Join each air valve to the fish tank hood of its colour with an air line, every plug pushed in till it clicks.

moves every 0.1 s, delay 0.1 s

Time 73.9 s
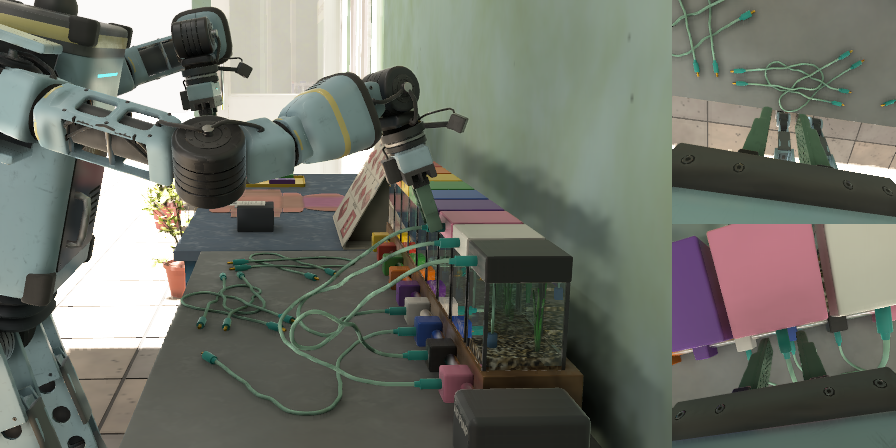C511 R536556585534594502507500400030e457528540 L442544678517599502512500401030e426490755

R453470506500492502500 L504535521499467502500
R443475509500491503500e491493473 L503535521499466501500
R438480511500491503500e490479468 L504534521499466501500
R436484511500491504500e489469468 L505535520498467502500
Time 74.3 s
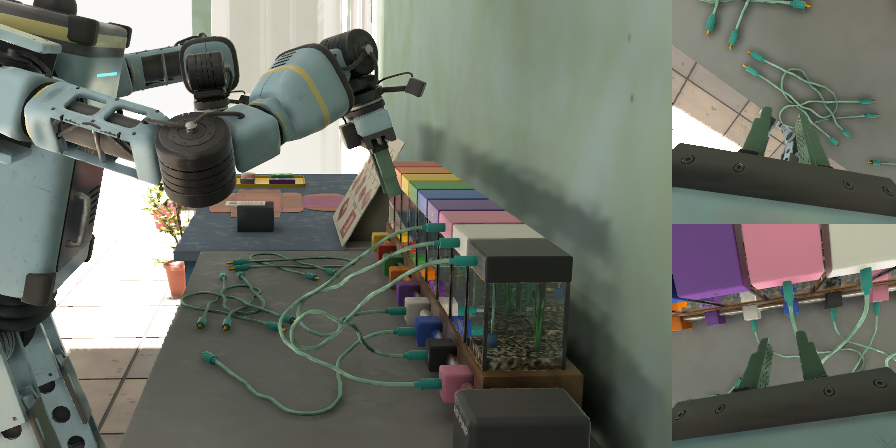C511 R514543588532595505518500402030e453524528 L444560688511599508559500419030e423500760

R435485511500491504500e489468473 L504535520498467501500
R435486511499490504500e491471479 L504535521498467501500
R435486512499490504500e492470485 L505535521498467501500
R435487512500491505500e494475491 L505535521498467501500
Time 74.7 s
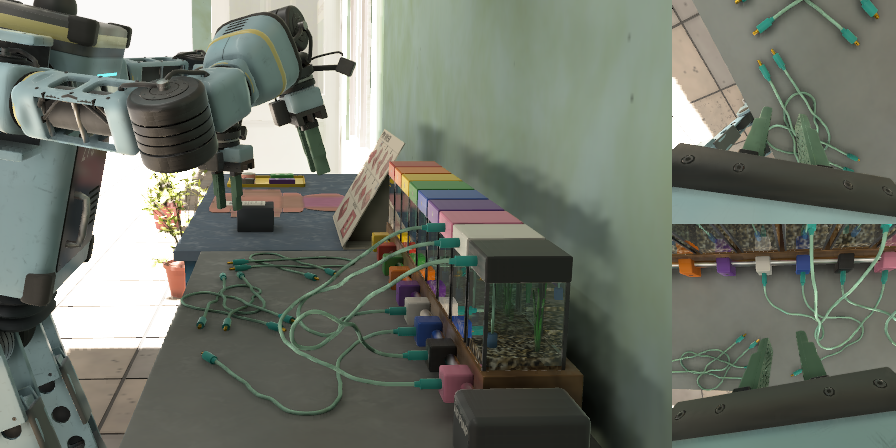C511 R486537592527596508532499405030e449510518 L446576697504600509591500459030e417508764

R435486512500491504500e496473495 L505535520498467500500
R435487511499491504500e499475501 L504537519498467500500
R437486511499491504500e503479507 L505534519498469499500
R448488509499492504500 L504529515498475499500
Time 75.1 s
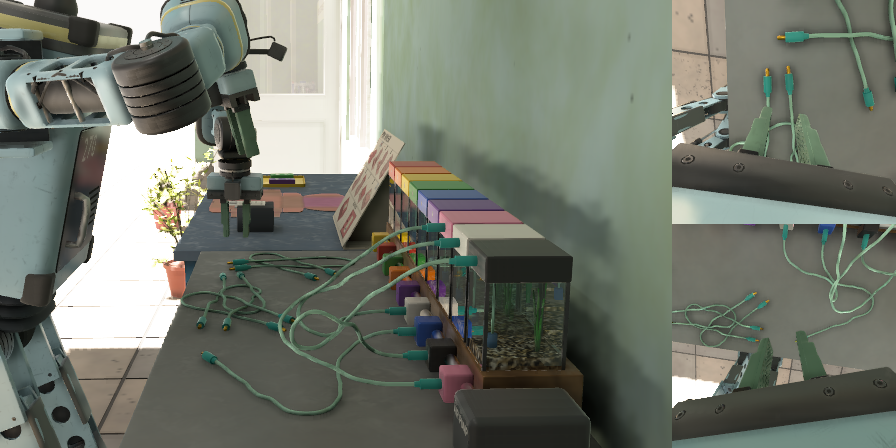C511 R458531597522597510544499410030e448500518 L449592705499600506600500508030e412514767

R463493506499494503500 L501524510499482500500
R480495504 L502512505499491499500
L501504501
hold
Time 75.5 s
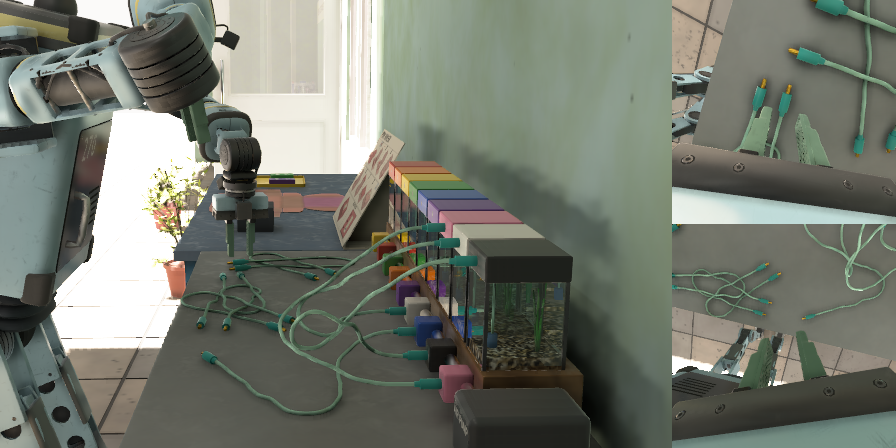C511 R445528599519598510550499413030e450496521 L449600709498600504595500531030e410517768

hold
hold
L500508500501502500500
L501518501501504501500
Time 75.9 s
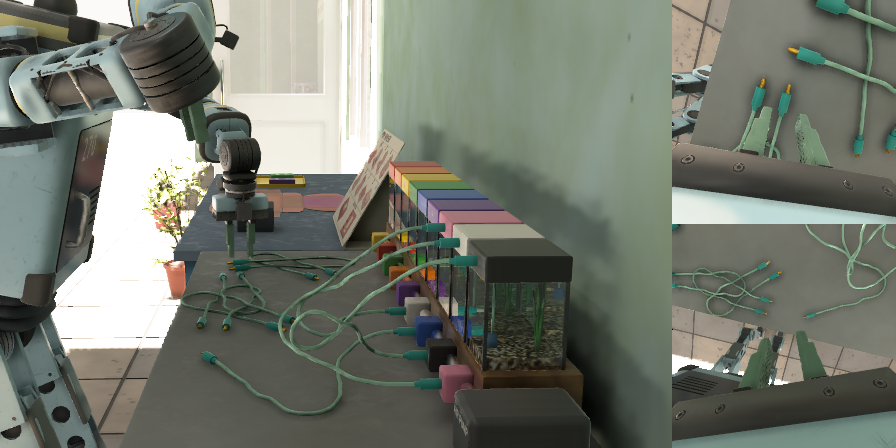C511 R445528599518598510550500413030e450497521 L450601709499600504595500530030e410518767

L500521501500503501500
L500520500
R500499500 L500518500e505504497
L500514500
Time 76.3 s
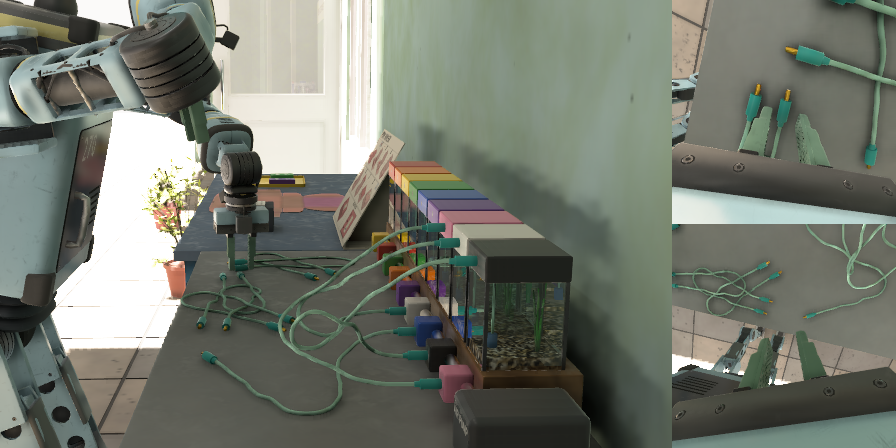C511 R445528599518598510550500413030e450497521 L449610709498600505596501527030e413521765

L500507500
L500503500
hold
hold
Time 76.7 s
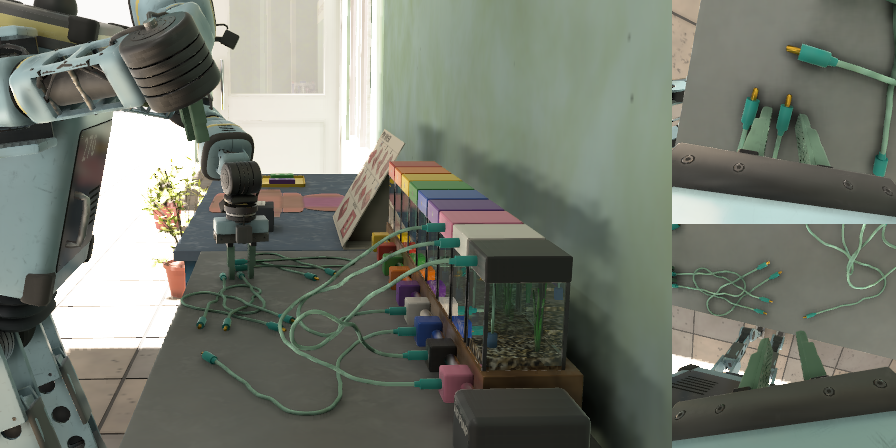C511 R445528599518598510550500413030e450496521 L450613710498600505596501527030e413522765

L500500500500500500470
hold
hold
hold
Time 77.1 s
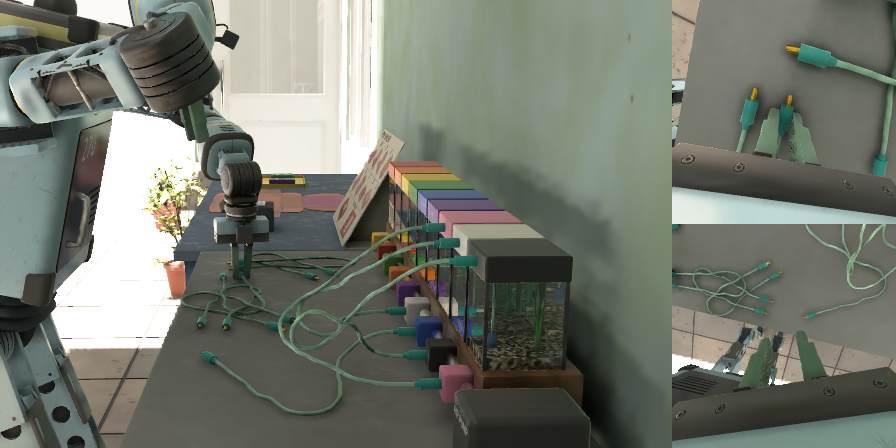C511 R445528599518598510550500413030e450496521 L450613710498600505596501527012e413522765

hold
hold
L503489496500503500500
L508479490500508500500
L520480476501517500500
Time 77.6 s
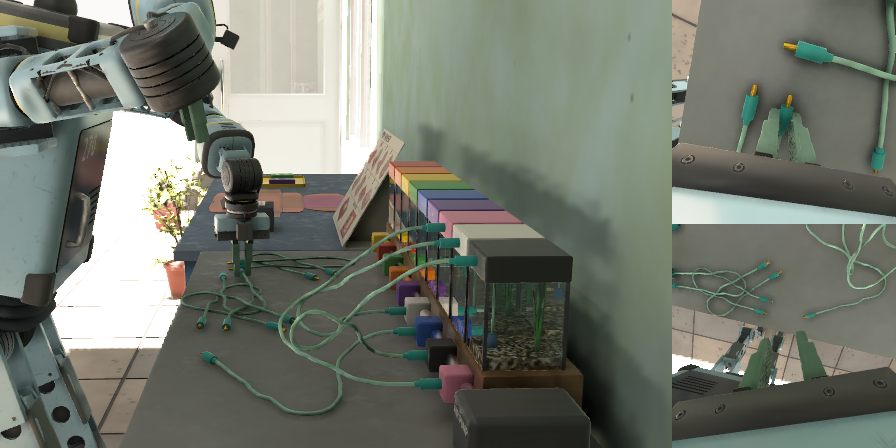C511 R445528599518598510550500413030e450496521 L451608708499600505598500521012e414520765

L531486464501525500500
L538490457501529500500e547496465
L539493454501530500500
L539495454502531499500
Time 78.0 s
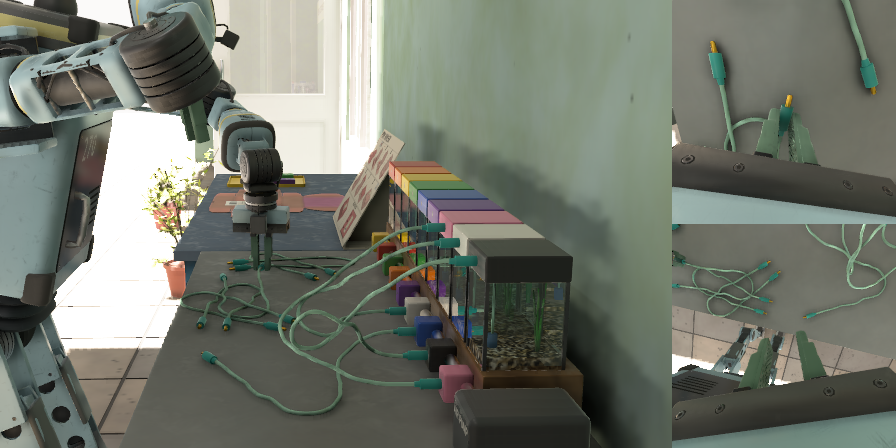C511 R445528599518598510550500413030e450496521 L466603689501600507598501479012e433519750

L539496454501531499500
L540497454501532499500
L540498454501532499500e528498453
L540499454501532499500e525499451
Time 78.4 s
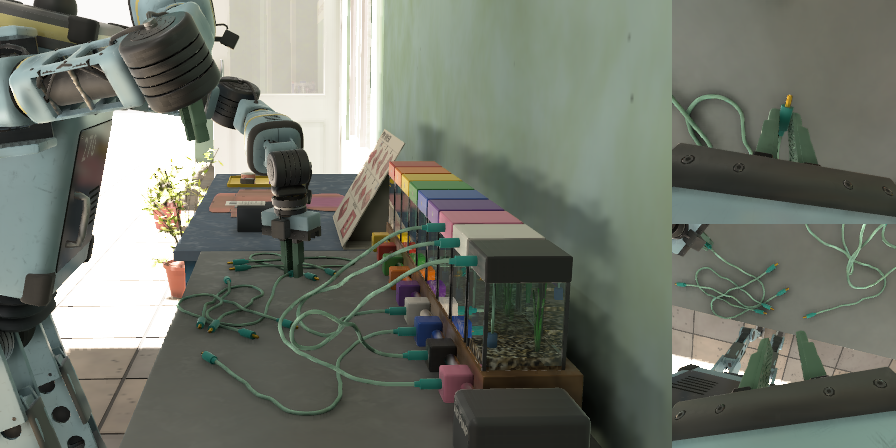C511 R445528599518598510550500413030e450496521 L484602669505600507577501436012e448519730

L541499454500531498500e520502451
L541500455500531498500e515505450
L541499457500531498500e512506449
L540500459500530499500e508508448
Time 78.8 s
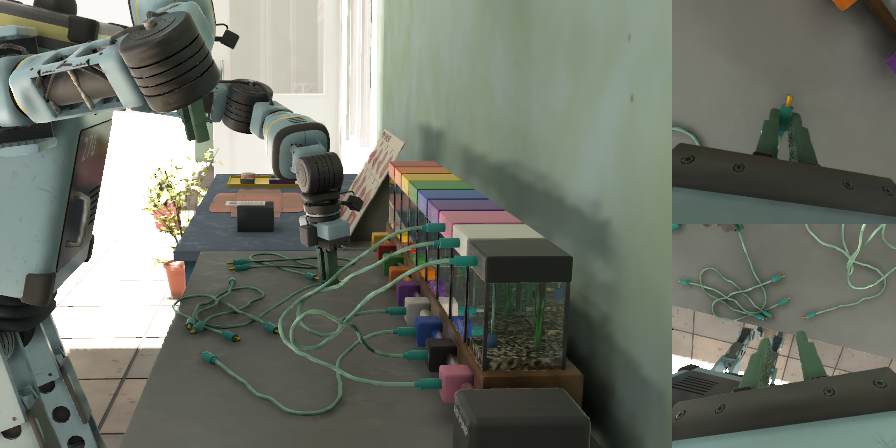C511 R445528599519598510550500413030e450496521 L501602648510599504539500408012e455521707

L539501463500527498500
L535501475500521498500
L528502486500514499500
L516501496500507499500
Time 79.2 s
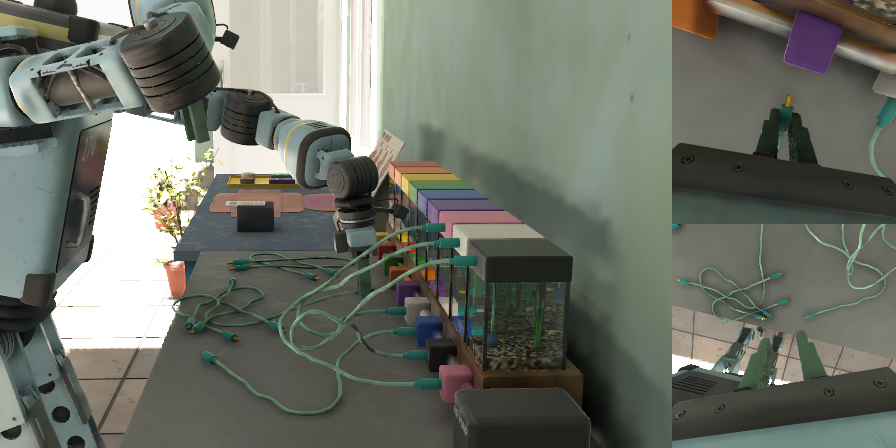C511 R445528599518598510550500413030e450496521 L516602636512599500507500400012e455525686

L505501500
hold
hold
R500499500 L500499500
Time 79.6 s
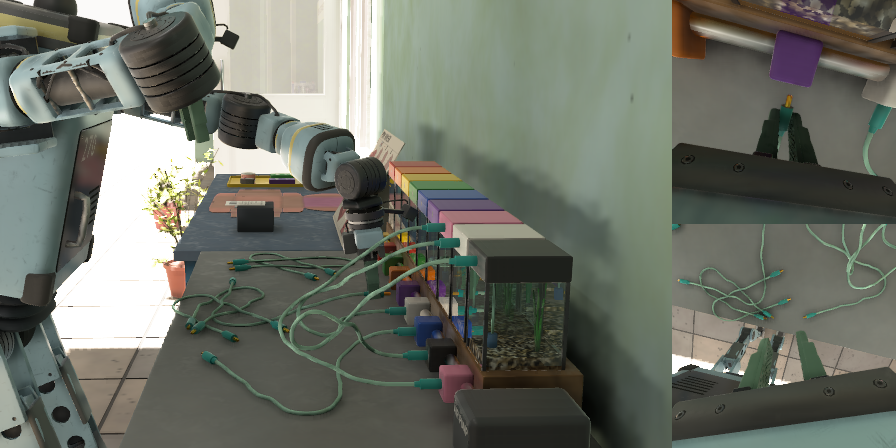C511 R445528599518598510550500413030e450496521 L517602636513599500505500400012e455526685

R499498500e503500502 L501497500e504498504
Re507503503 Le508500510
Re509506504 L499501501e511504514
R500500500e509506504 L500500501e510504513
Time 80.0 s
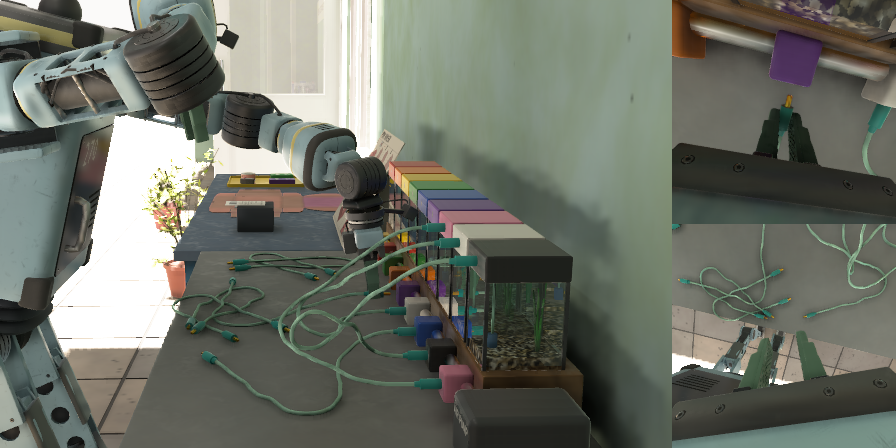C511 R444528599518598510550500413030e452498522 L517602636512599500506500400012e458526689

R500500500500500500500e507505503 L500500500e508504509
Le504502504
L500499499
L501498500
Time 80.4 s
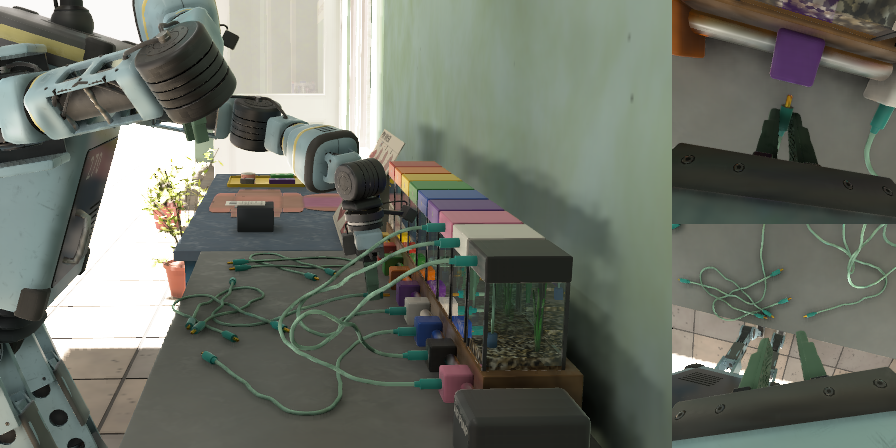C511 R445528599518598510550500413030e454499523 L518602636513599500506500400012e460527691

hold
hold
L503501502
L505502504
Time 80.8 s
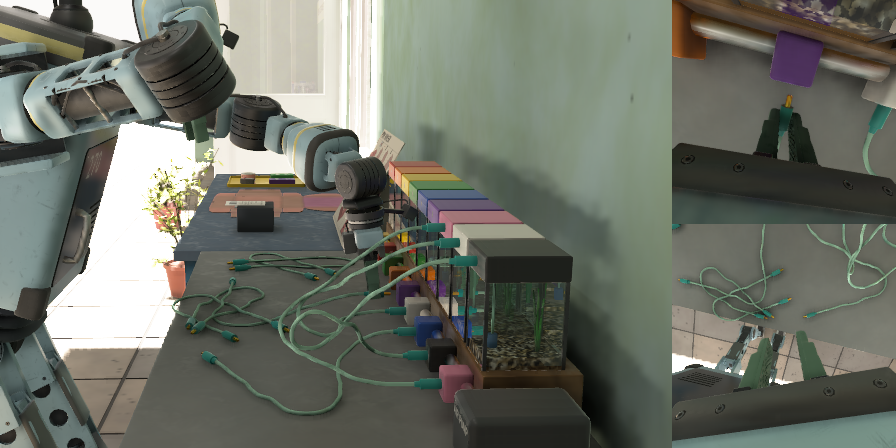C511 R445528599518598510550500413030e454499523 L518602636513599500506500400012e460527691

L505502503
L506501502
L506500501
L506500500
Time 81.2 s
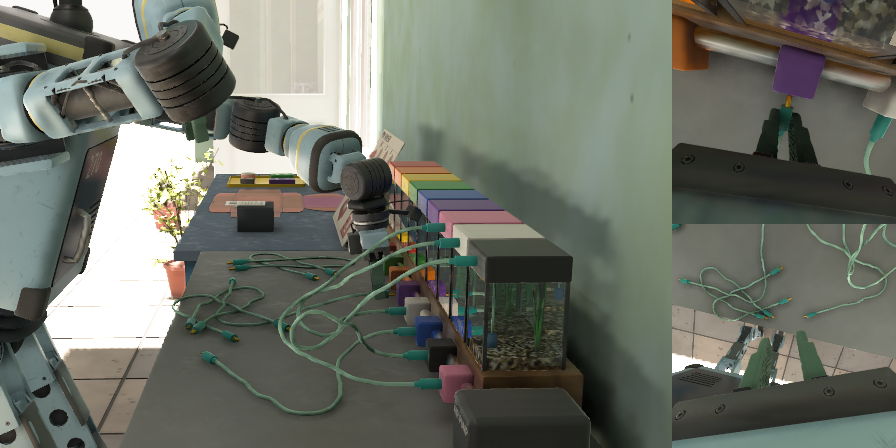C511 R445528599518598510550500413030e454499523 L520603637512599500506500400012e459528689

L507500500
L509500501500500499500
L508501501
L504501500501500499500
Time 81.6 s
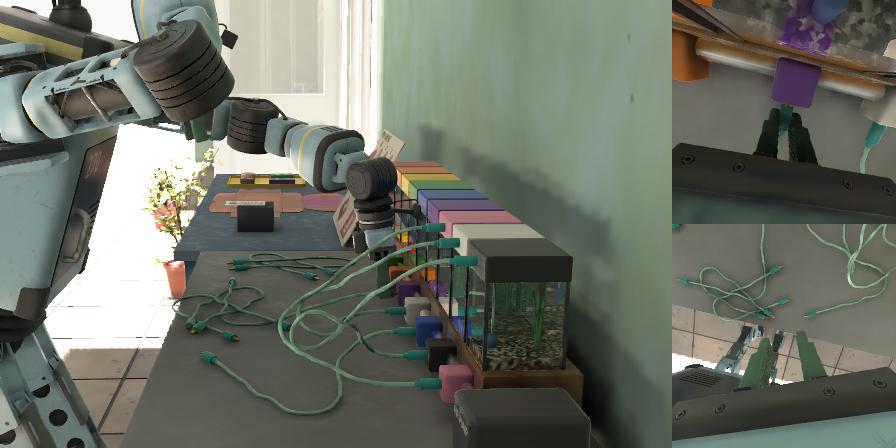C511 R444528599518598510550500413030e454499523 L523602637512599500506500400012e459529686

hold
hold
L508501500
L513502501499500498500
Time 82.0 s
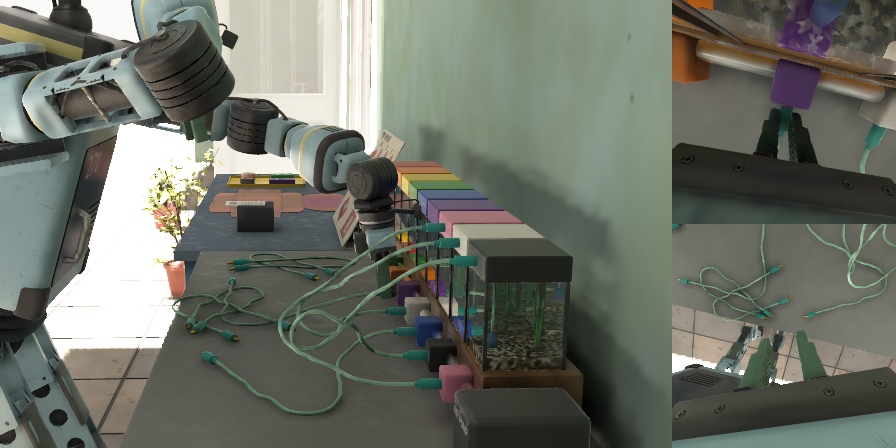C511 R444528599518598510550500413030e454499523 L523602637512599501506501400012e459529685

L514503501500500495500
L515503501500500493500
L516503501500500495500
L515502501499500498500
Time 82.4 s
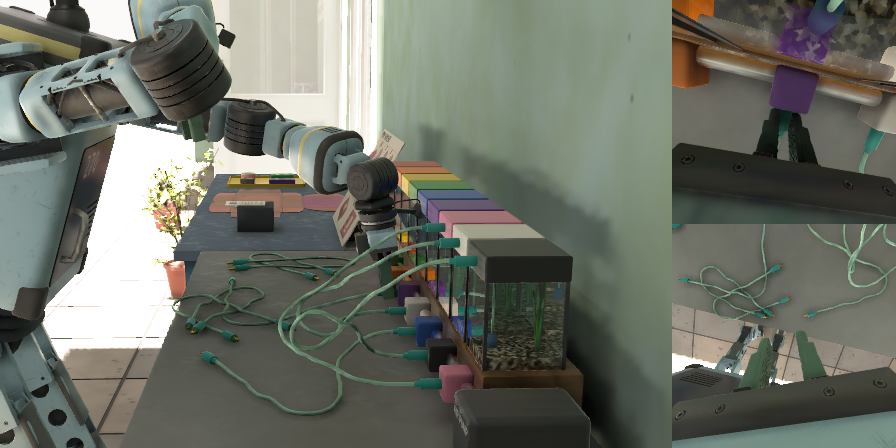C511 R443528600518598510550500413030e454499523 L524602637514599502506501400012e459529684

L511502501499500498500
L507502500499500498500
L506502500
hold
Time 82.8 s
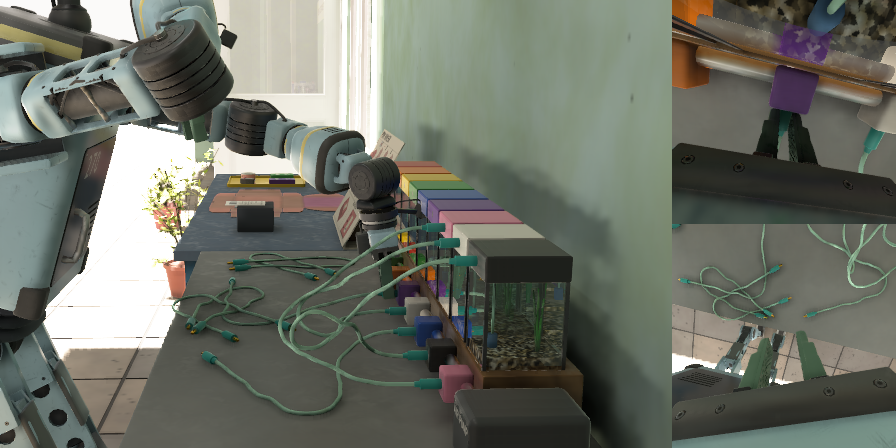C511 R444528599518598510550500413030e454499523 L524602637513599501506500400012e459529685

L506502500500500498500
hold
hold
L503501500499500500500
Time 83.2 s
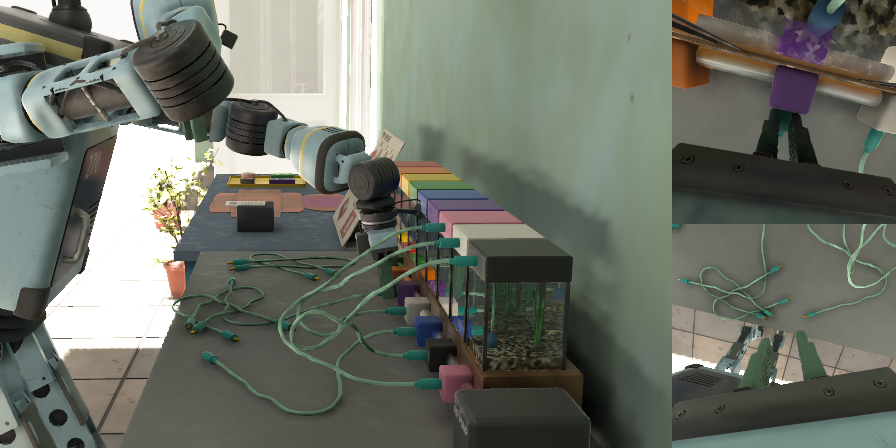C511 R444528599518598510550500413030e454499523 L524602637514599501506501400012e459529685

L501501500499500501518
L500501500500500501500
hold
hold
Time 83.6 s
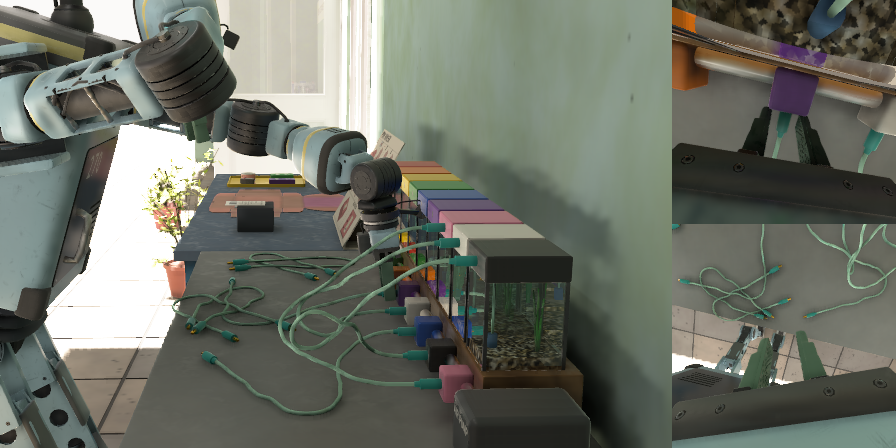C511 R445528599518598510550500413030e454499523 L524603637512599501506500400030e459529685

L499498500
L493488499500501500500
L485478497500504499500
L475478494500514497500e504480532
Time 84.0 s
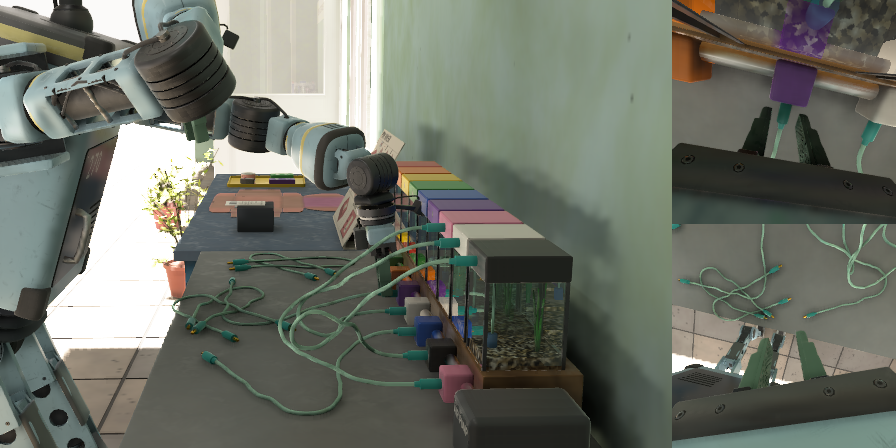C511 R445528599518598510550500413030e454499523 L521598637513599501503500400030e460526690

L466485491499523496500e502482534
L461493488499529495500
L460500485498532495500
L458505484498534495500
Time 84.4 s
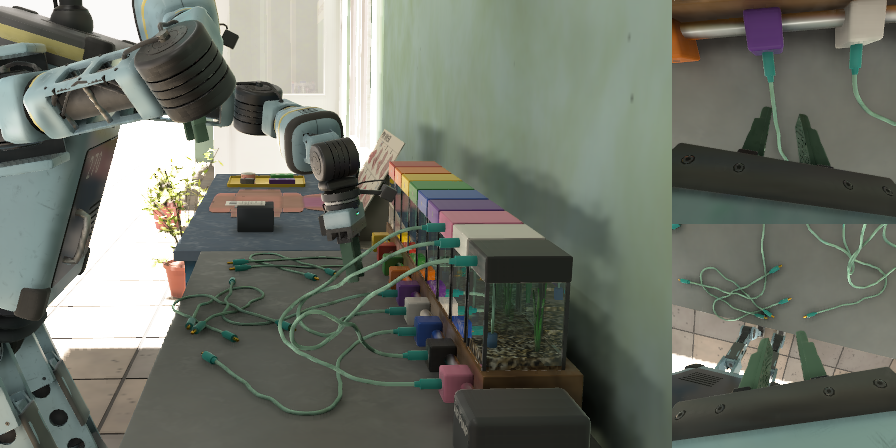C511 R444528599518598510550500413030e454499523 L504594632520598492462500407030e460521704

L457506484497535495500e497500519
L456507484496534495500e497501517
L457508484495533496500e497504514
L465510487495528497500
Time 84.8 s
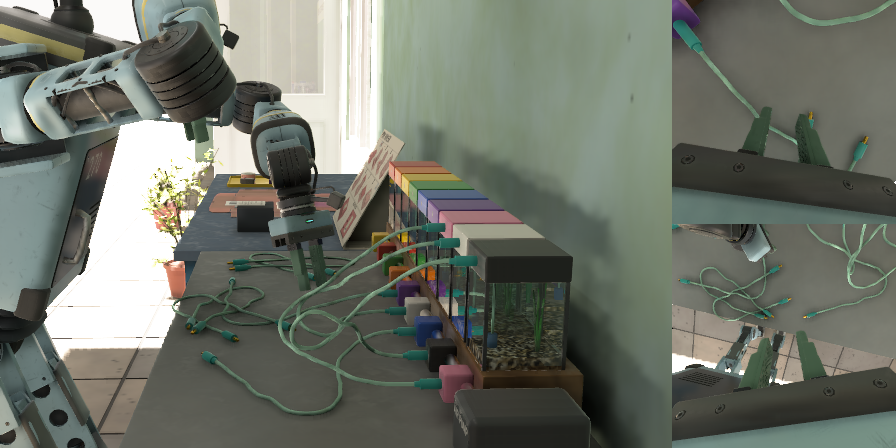C511 R444528599518598510550500413030e454499523 L485597625519595476421500439030e459521711

L476512491497521498500
L486509495498512500500
L495504498499505500500
hold
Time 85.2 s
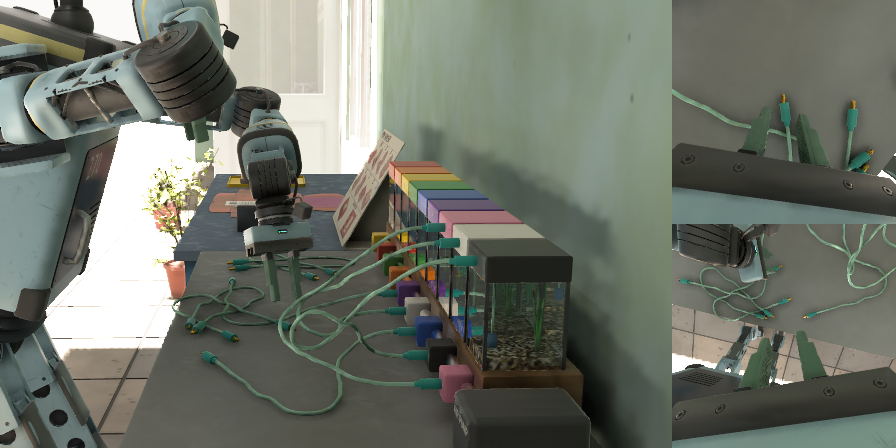C511 R445528599518598510550500413030e454499523 L478600623515594469410500457030e458524713

hold
L500501499500494500500
L500504499500487500500
L499509498500481501500
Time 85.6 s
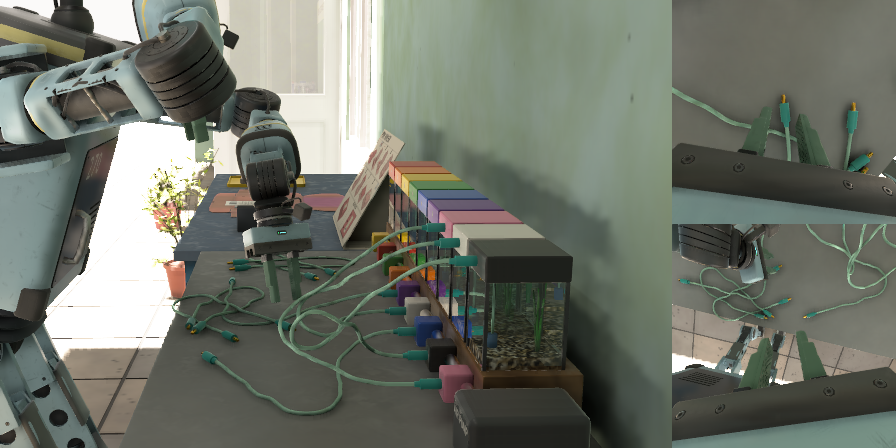C511 R445528599518598510550500413030e454499523 L478601622518594470414500449030e458525712

L498513498500478501500
L498517498500482500500
L499519499500488500500e499512492
L500518500500494500500e499509494
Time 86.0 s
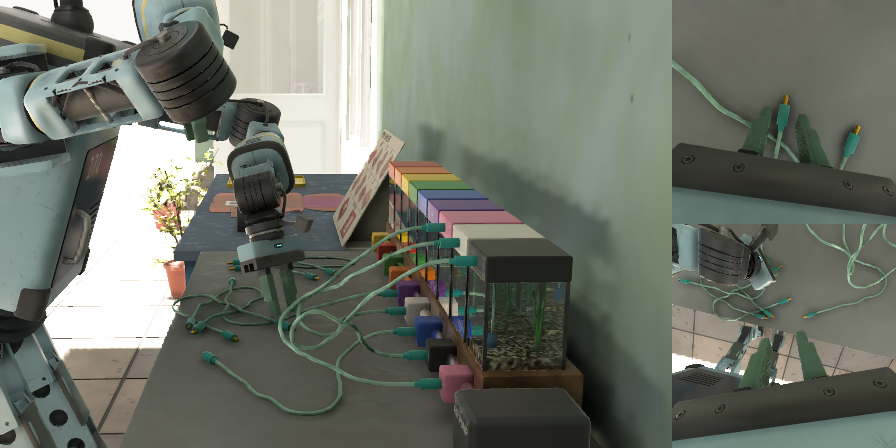C511 R445528599518598510550500413030e454499523 L477608622524594476431499428030e458531709

L500515500
L499510500
hold
hold
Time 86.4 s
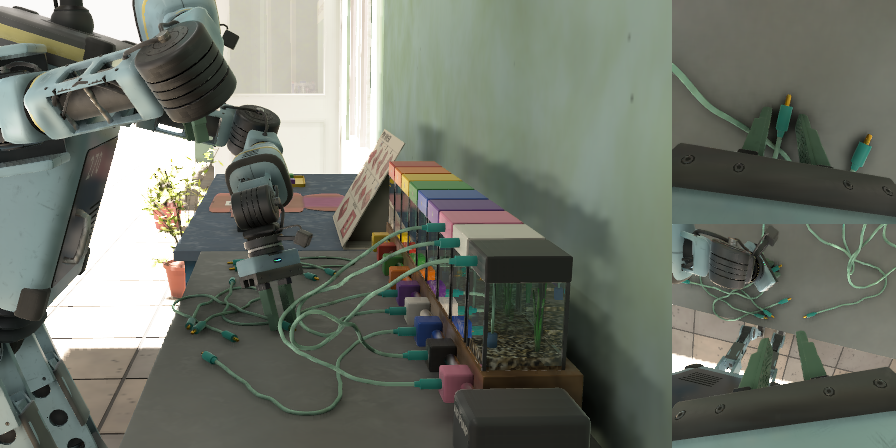C511 R445528599518598510550500413030e454499523 L477612622524594476432499427030e457534708

L500500500500500500470
hold
hold
hold
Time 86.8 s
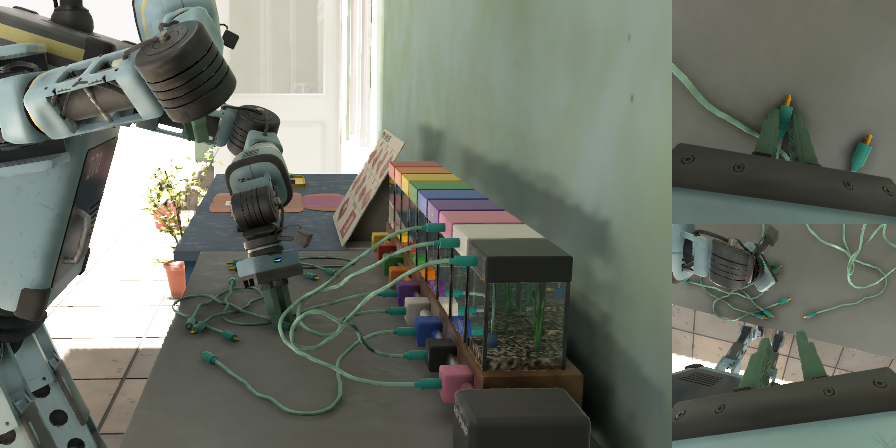C511 R445528599518598510550500413030e454499523 L477612622524594476432499427013e457534708

hold
hold
L502487506500498500500
L503475515500496499500
L506476534500490499500
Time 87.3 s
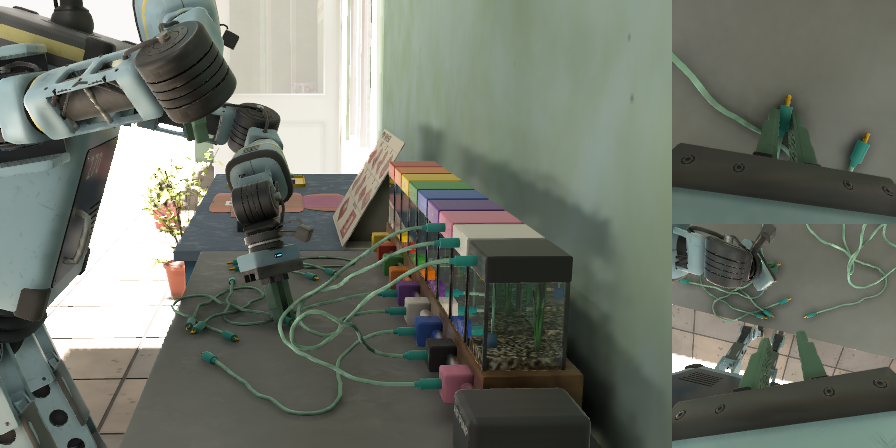C511 R445528599518598510550500413030e454499523 L478607625526594477434500425012e457531711

L509485553499485499500e489487544
L512491563499482499500e483489550
L513495565499481499500e479493548
L516498564499481499500e476495544
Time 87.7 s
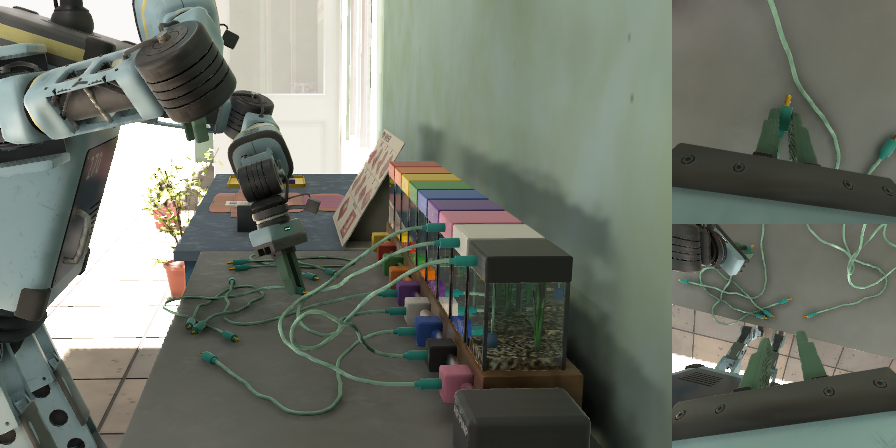C511 R445528599518598510550500413030e454499523 L483602650533593483456499410012e450526732

L520499563500481499500e476496538
L527499560500480499500e480494529
L534500557500480499500
L542499551500481498500
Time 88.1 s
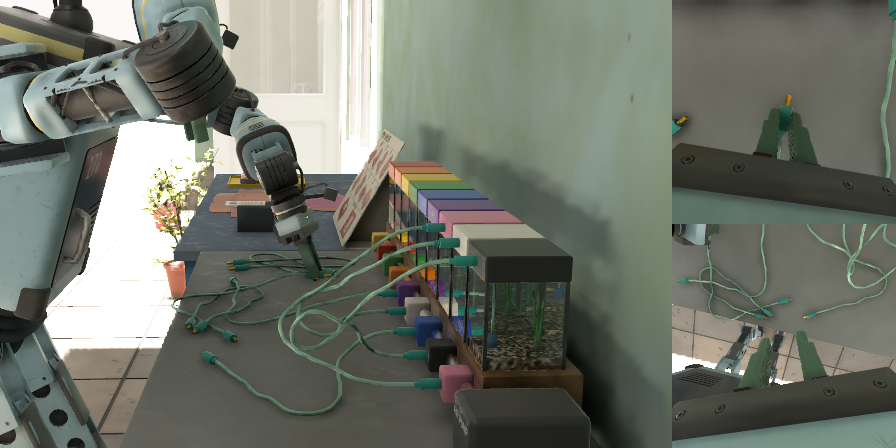C511 R444528599518598510550500413030e454499523 L495602677537592493484499401012e441524746

L546499544500482498500
L541500530500486499500
L532501516501492499500
L518501506501497499500e507499491
